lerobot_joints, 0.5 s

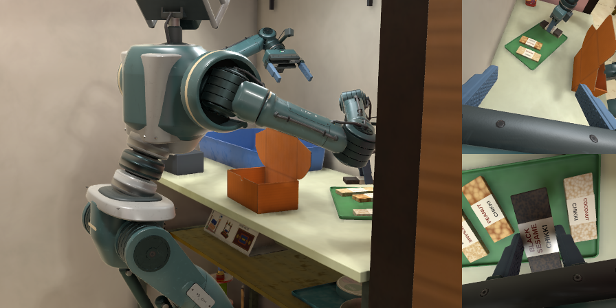R joints 64 28 -63 93 55 -101 80, 524 -143 831, 19 -8 -98, -44 -90 -1, 44. L joints 88 40 -53 40 118 -107 -76, 577 296 1068, 0 -82 -58, -100 0 0, 110. Torso joints 312. Base. Camera -660 -1556 1231, 47 86 -18, 88 -48 0
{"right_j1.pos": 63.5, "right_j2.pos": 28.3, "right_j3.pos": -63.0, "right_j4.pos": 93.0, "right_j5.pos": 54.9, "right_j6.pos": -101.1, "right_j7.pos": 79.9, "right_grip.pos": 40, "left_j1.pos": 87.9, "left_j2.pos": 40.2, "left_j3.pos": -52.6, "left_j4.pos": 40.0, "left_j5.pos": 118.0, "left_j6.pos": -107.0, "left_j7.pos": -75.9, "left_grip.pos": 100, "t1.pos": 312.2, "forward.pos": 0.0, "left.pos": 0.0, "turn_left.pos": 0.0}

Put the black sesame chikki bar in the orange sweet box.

{"right_j1.pos": 71.8, "right_j2.pos": 37.8, "right_j3.pos": -64.6, "right_j4.pos": 109.1, "right_j5.pos": 68.8, "right_j6.pos": -103.0, "right_j7.pos": 68.0, "right_grip.pos": 33, "left_j1.pos": 87.7, "left_j2.pos": 40.3, "left_j3.pos": -52.6, "left_j4.pos": 40.2, "left_j5.pos": 118.0, "left_j6.pos": -106.8, "left_j7.pos": -75.9, "left_grip.pos": 100, "t1.pos": 313.6, "forward.pos": -0.1, "left.pos": 0.0, "turn_left.pos": 0.0}
